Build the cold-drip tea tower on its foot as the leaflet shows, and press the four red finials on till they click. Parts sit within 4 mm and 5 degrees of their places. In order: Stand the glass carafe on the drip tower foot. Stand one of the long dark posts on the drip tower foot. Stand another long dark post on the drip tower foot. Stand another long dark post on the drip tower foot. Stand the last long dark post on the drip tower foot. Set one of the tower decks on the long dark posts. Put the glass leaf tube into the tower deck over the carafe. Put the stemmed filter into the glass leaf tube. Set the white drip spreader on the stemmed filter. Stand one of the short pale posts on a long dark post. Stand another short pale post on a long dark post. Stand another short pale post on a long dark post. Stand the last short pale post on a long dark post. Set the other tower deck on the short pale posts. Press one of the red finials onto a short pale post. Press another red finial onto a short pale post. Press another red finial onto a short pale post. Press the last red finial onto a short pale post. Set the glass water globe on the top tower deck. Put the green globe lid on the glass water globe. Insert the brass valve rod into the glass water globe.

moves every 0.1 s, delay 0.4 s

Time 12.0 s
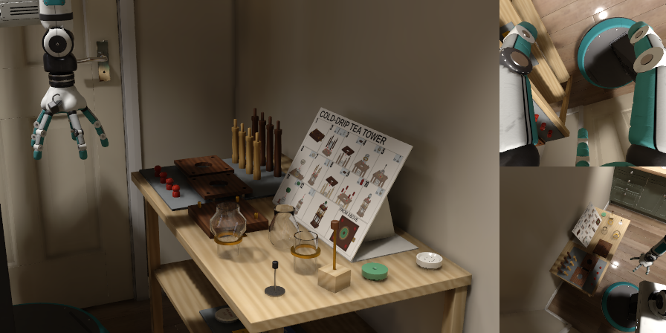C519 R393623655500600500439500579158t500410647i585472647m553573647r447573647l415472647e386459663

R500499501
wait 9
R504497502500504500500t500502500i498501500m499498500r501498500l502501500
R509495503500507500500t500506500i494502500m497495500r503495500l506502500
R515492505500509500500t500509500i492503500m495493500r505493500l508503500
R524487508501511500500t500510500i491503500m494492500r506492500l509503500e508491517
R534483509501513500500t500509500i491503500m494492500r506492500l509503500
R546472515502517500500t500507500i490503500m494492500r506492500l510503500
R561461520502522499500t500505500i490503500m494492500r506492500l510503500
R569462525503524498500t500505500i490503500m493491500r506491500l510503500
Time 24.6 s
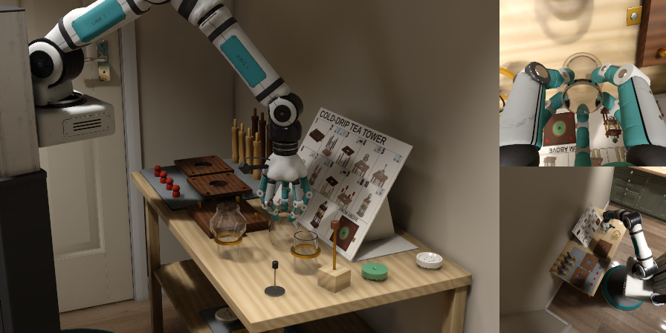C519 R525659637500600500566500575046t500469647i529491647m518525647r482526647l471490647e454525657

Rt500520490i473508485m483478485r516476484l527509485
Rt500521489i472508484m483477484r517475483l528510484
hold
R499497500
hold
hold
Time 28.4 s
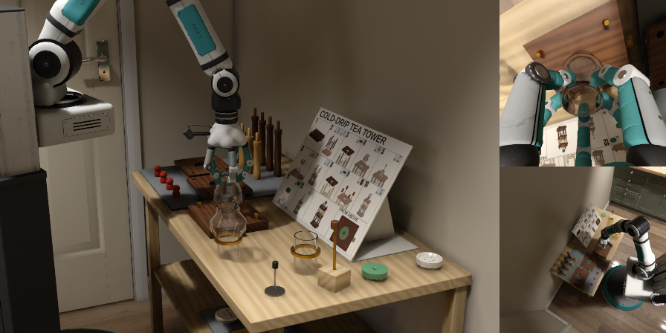C519 R489650675501600500581499558041t500472646i527493645m517522645r485525646l473490646e434502676

R499504500m485479486l526516483
R499503500
R499503499t501521489r509470483
hold
R499499500
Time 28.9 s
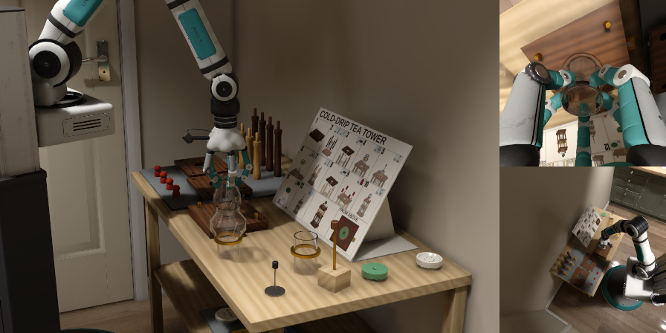C519 R489653675501600500581499558041t500472646i527493645m517522645r485525646l473490646e436503676

hold
hold
Rt501521489i472501486r509470483l526517483
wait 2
Rt501518491i476502488m487482489r508473486l524514486
Rt500508496i489500496m494492496r504489495l510507495
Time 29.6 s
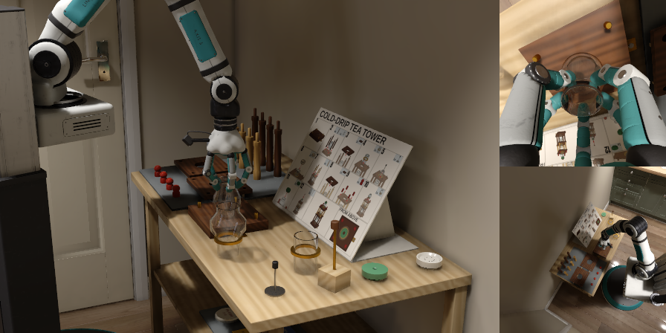C519 R489655675501600500581499558041t500472646i527492645m517522645r484524646l473490646e437504676

Rt500499500i500500501m500500501r500500501l500500501
Ri501500500m500501500r499500500l499500500
Rr499500500
R499500499t500500499i500499499m500500499r499500499l500501499
Rt500498499i501499499m501501499r498501499l498500499
Rt500494500i506497500m504505500r495504500l494499500
R499497499t500497500i504497500m503504500r497502500l496500500
R499489500t500497501i504498501m502504501r497502501l496500501
R499479500i502499501m501502501
R499468500t500498501
R499459499
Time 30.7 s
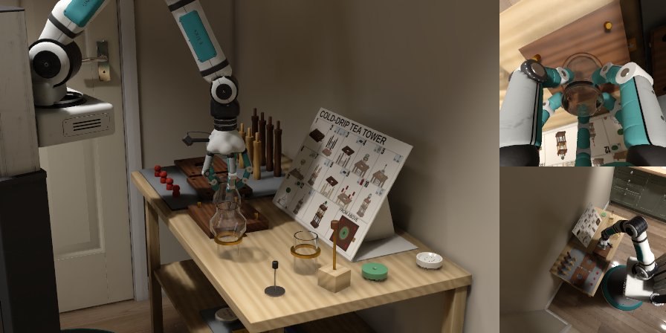C519 R489655675501600500581499558050t500467645i531491645m519525645r482527646l469489646e437504676

R499452499i501499500
R499448500500499501500
R500446500
R500446500m500501500
R500447500
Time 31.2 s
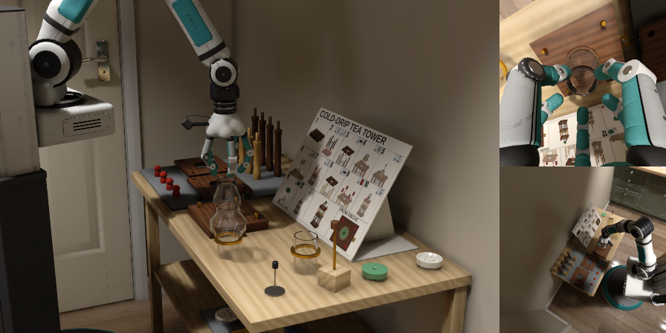C519 R489641675501600500581499558057t500463647i534489646m521529646r479529647l465489647e427497676

R500447500500499500500
R500447499
R500447499500499501500
R500447499500499501500
R500447500
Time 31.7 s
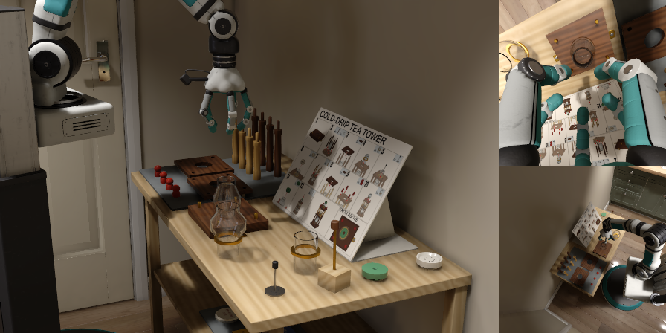C519 R489612675501600500581499559057t500463647i535488646m521530647r479529647l465489647e407489676

R500447501500499500500
R502448505
R506452513500498501500
R510460523
R516477536
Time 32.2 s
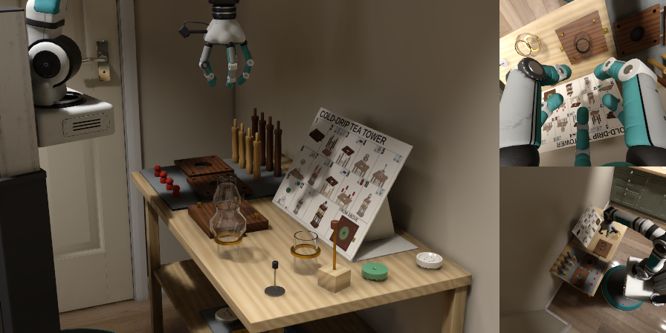C519 R489583675501600500580500560058t500463647i535488646m521530647r479529647l465489647e393486676

R520493544501499500500
R521507547501498500500
R520515546
R519519546500499500500
R519519545
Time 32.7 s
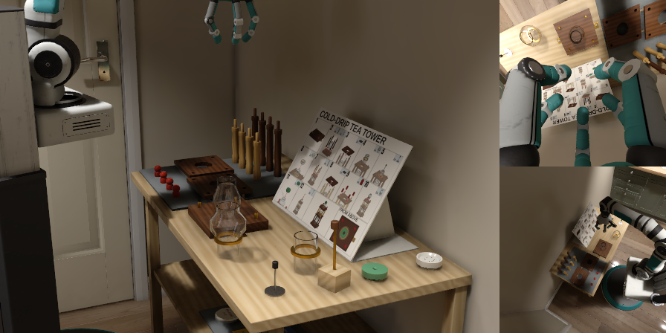C519 R493560685500600499579500562058t500463647i535488646m521530647r479529647l465489647e392486677

R519519545501499500500
R519519545501498499500
R519519544501498499500
R518518544
R518518544501499500500
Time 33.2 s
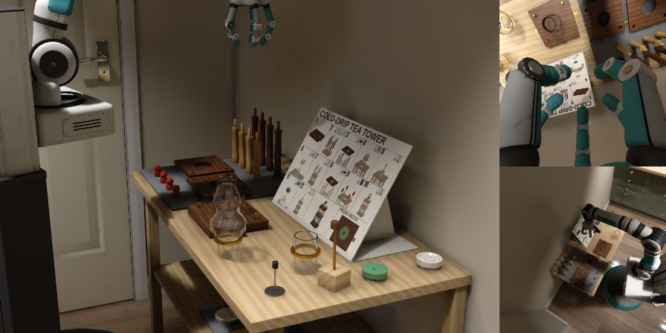C519 R504567711500600499577501564058t500463647i535488646m521530647r479529647l465489647e408489684

R518520544
R518523543501499499500
R517526540
R515532535501499500500
R513538529501499500500
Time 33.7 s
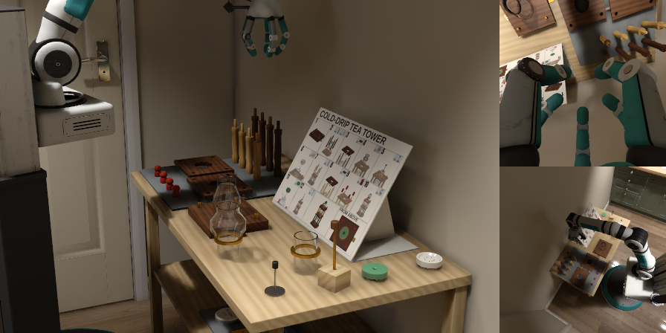C519 R515578736499600499575501566058t500463647i535488646m521530647r479529647l465489647e424498695

R510544522
R507548515501499499500
R503551508
R501550503
R500546500
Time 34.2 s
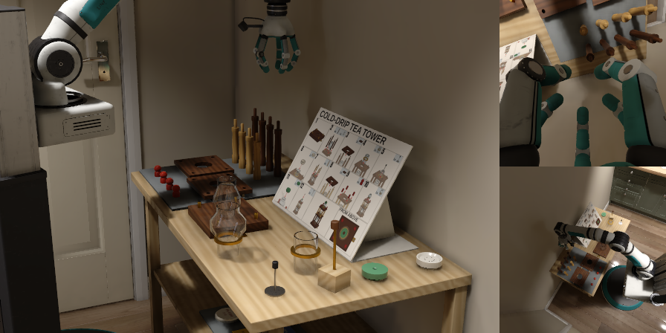C519 R524595758499600500574501567058t500463647i535488646m521530647r479529647l465489647e438512708

R499540499
R499529498500499500500
R499519498
R500508498
R500501499
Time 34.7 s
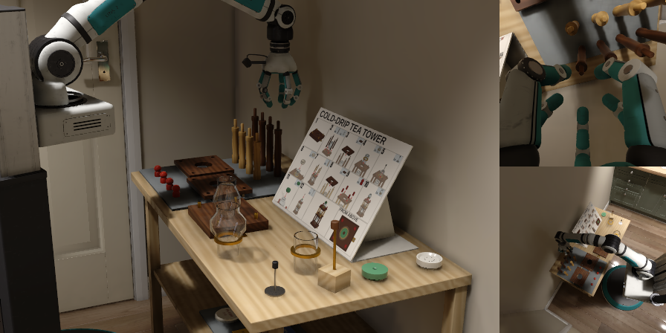C519 R526622763499600500574500568058t500463647i535488646m521530647r479529647l465489647e445523714

hold
R499499499
R499502499t500502500i498501500m499498500r502498500l503501500
R499510498500500499500t500506500i495502500m497495500r504495500l506502500
R499518498t500509500i492503500m495492500r505492500l509503500
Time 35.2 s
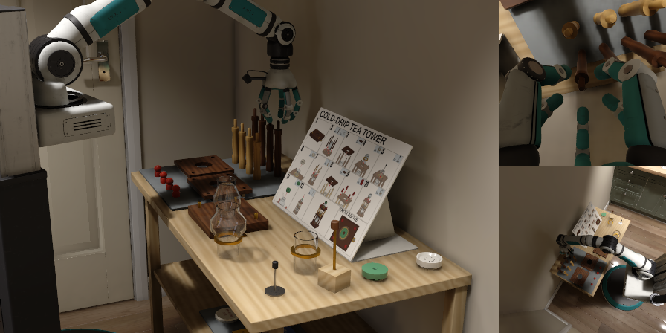C519 R526631763499600500573501568058t500463647i535488646m521530647r479529647l465489647e447526715

R499523498t500511500i490503500m494491500r506491500l510503500
R499525498t500511500i489504500m493491500r507491500l511503500
R499521498t500511500i488504500m493491500r507491500l511504500
R500514499t500505500i490503500m497495500r504495500l506502500
R500506499t500505500i495501500m497495500r503495500l506502500
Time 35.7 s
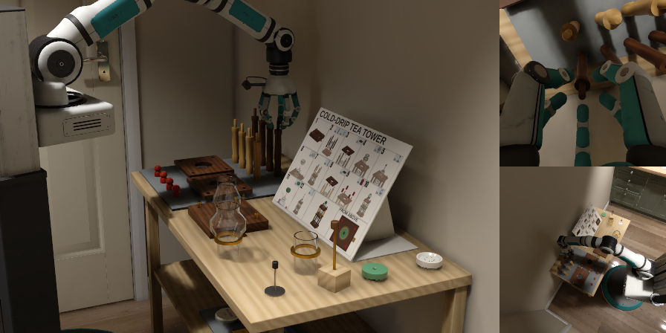C519 R526637762500600500573500568044t500470647i530490647m518525647r483524647l472491647e447528715

Rt500502499i497501498m498497498r502497498l504501498
Rt500511494i486505491m491487491r510487491l515505491
Rt500518489i476508484m485480484r515479483l524508483
Rt500518489i475508483m485480484r516478482l525508483
Rt500519488i474508481m484478482r516477480l526508481
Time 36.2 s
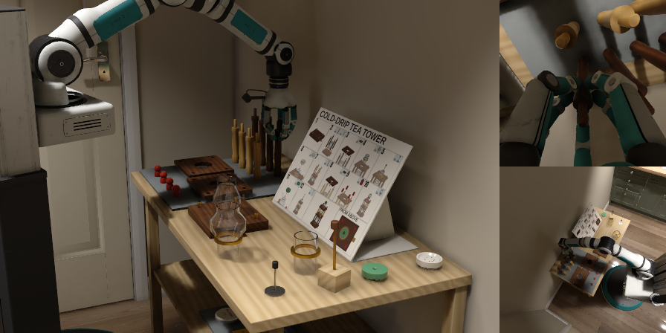C519 R526646762500600500573500568021t500482647i518494647m511515647r489515648l483494648e450532717

Rt500520488i473508481r517476480l527508481
Rt500520487m484478481l527508480
R499496499m483478481l528508480
R499490499
R499481498
R497471494
R494464486500501500500i473508480m483477481r517476479l528508479
R490464474500502500500
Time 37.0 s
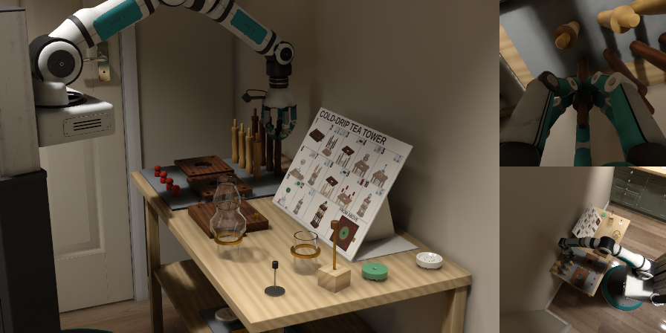C519 R526645762500600500573500568017t500484646i516495645m510513645r491513646l485495646e450532716

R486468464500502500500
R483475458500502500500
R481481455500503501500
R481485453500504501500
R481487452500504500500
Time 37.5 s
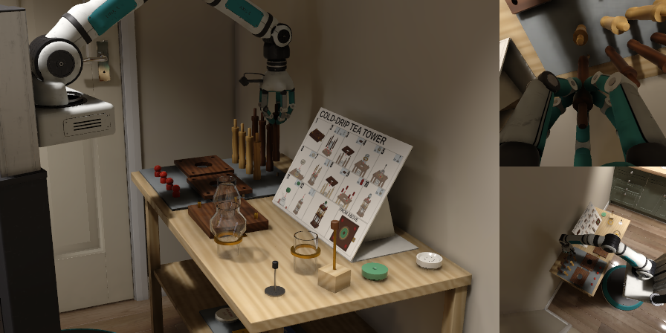C519 R523630756501600500574500567017t500484646i516495645m510513645r491513646l485495646e444520711

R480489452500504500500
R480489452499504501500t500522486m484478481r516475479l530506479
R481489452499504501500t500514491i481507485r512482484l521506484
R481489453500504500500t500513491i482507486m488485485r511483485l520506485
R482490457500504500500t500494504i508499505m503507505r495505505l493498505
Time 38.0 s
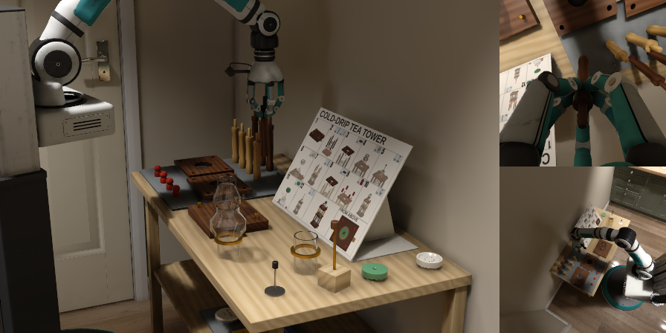C519 R514620732501600501578499563016t500483646i515495645m509512645r492513646l484496646e433504697

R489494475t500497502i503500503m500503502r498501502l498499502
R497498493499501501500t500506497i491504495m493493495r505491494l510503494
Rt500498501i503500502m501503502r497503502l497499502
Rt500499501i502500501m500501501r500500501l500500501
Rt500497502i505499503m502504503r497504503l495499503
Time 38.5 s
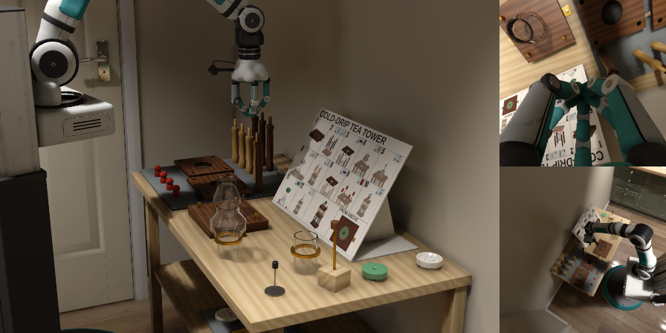C519 R503615706501600501582499557004t500489643i509496642m507507642r495508643l491497643e421495686

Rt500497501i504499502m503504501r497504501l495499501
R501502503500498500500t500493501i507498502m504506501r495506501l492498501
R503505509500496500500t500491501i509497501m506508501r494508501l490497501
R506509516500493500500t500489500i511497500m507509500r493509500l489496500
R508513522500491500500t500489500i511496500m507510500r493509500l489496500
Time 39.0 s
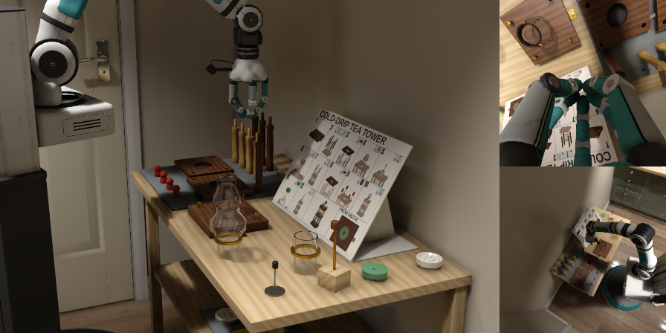C519 R503614705500600500583500556011t500486646i513496645m508511645r493511646l488496646e421494685

R510517528500489500500t500489500i512496500m507510500r493510500l489496500
R512519532500488499500t500491500i510497500m506509500r494509500l490497500
R510520529500488499500
R508519523501489500500m502503500
R505515515501491500500
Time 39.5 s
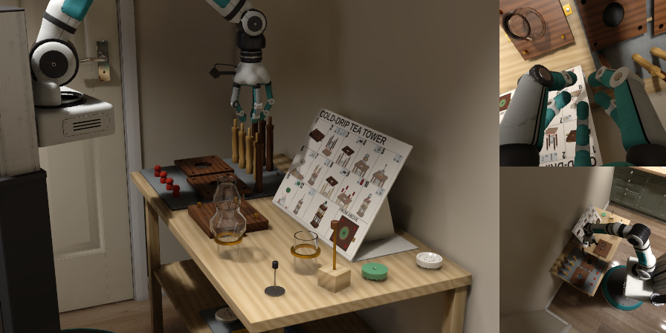C519 R505619711500600500577500564038t500472647i525492646m516521646r484521646l475492646e425497689

R502512507500494500500
R501506502
R500502500
R499500500501500499500
hold
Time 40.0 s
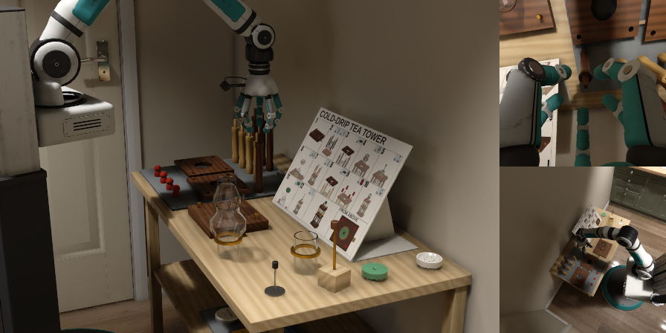C519 R511629725499600500562501578058t500463647i535489646m521530646r478530646l465489646e435505696

hold
R500507499t500502500i499500500m500499500r500499500l501500500
R500517499t500505500i496501500m498497500r502496500l504501500
R500524499t500508500i492502500m496494500r504494500l507502500
R499525499t500510500i490503500m494492500r506492500l510503500
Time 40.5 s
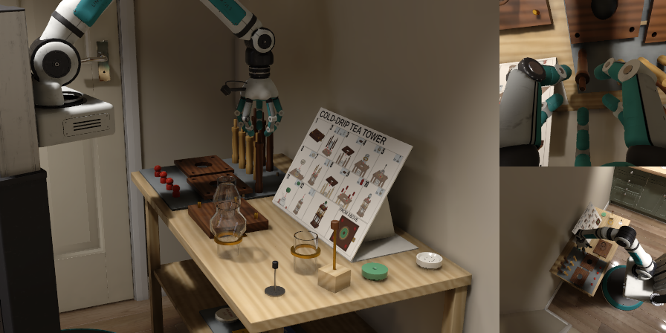C519 R511631726500600500560500580058t500463647i535489646m521530646r478530646l465489646e436506697

R499522499500500500500t500511500i489504500m493491500r507491500l511504500
R499516499t500511500i489504500m493491500r507491500l511504500
R500508499t500505500i489504500m493491500r507491500l511504500
Rt500505500i495502500m497496500r503496500l505502500
Rt500504500i496501500m497495500r503496500l505501500
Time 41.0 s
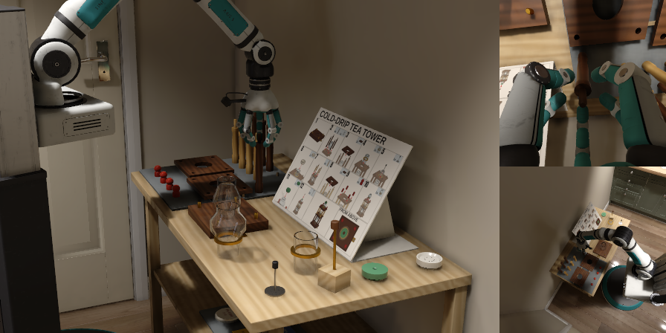C519 R511641726500600500560500580044t500471647i528491647m518525646r482525646l471491647e440510699

Rt500507497i491503495m495493495r505493495l509503495
Rt500513492i480506487m489484488r512484488l519506488
Rt500516490i477507484m487482485r513481485l522507484
Rt500514492i480506487m488484488r512484488l520506487
Rt500516490i477507484m486482485r513481485l523508484
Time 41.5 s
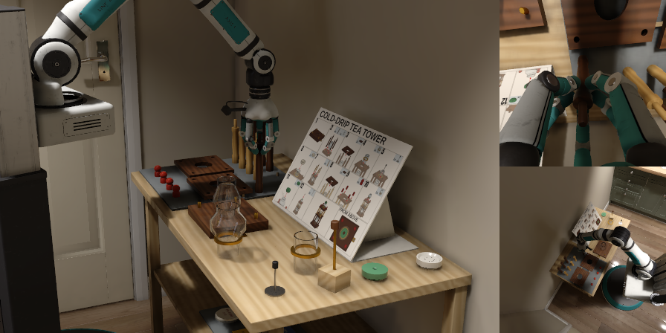C519 R511646726500600500560500580021t500482647i517495647m511515647r489515647l482495647e442512699

R499498499t500517489i475508482m485480483r515479483l525508482
R499491499
R499483499t500518488i474508481r515478482l525509481
R498474496m484479482r515478481l526509481
R496467490500501500500t500519488i473509480m484478481r516477481l527509480
R492463480500503500500t500519487i472509479m483477480r516476480l527509479
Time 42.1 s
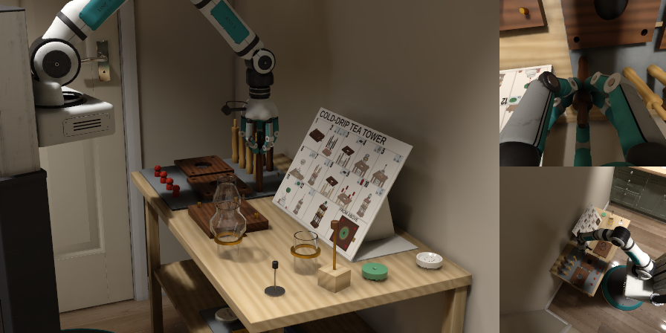C519 R511645726500600500560500580017t500484646i515495646m510513645r490514646l484495646e442512699

R488464470500505500500t500520487l528510479
R485469463500505500500
R483475459500506501500i471509478m483477479r517476479l528510478
R482480456499507501500
R482483455499508500500
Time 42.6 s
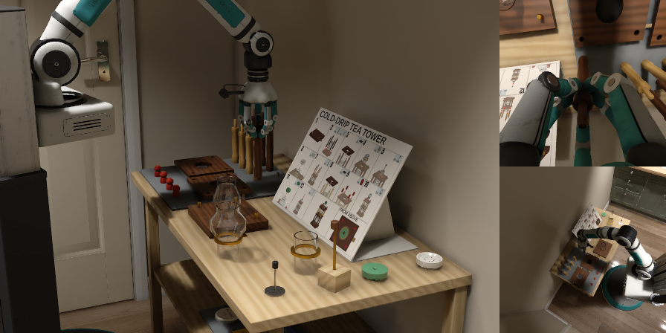C519 R509631722500600500562500579017t500484645i515495646m510513645r490514645l485495646e434504695

R482484455500508500500
R482484455500509501500
R482484455499509501500
R482485455499509500500
R481487454499509500500
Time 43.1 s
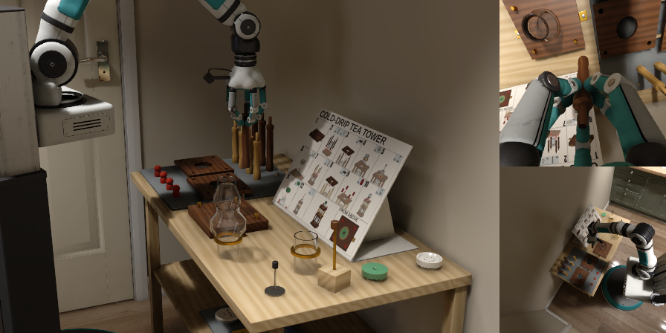C519 R500618699500600500571500570017t500485645i515495646m510513645r491514645l485495646e420494684

R481491454499509500500
R482502456500508500500
R484515459500508501500
R488531469499507501500
R492541480499506500500r516475479
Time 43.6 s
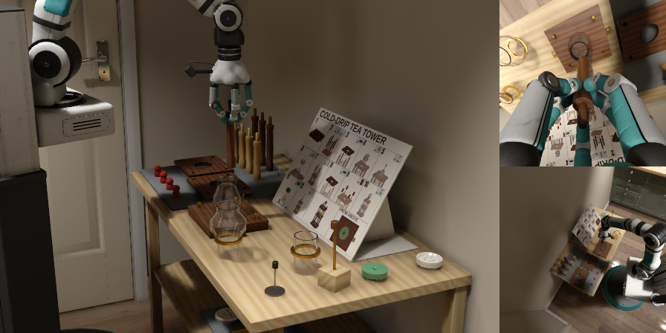C519 R490610674500600500582500557017t500485645i515495646m510513645r491514645l485495646e407489676

R496542490499505500500
R498538497499505500500
R499529500
R499519500500502500500
R499509500
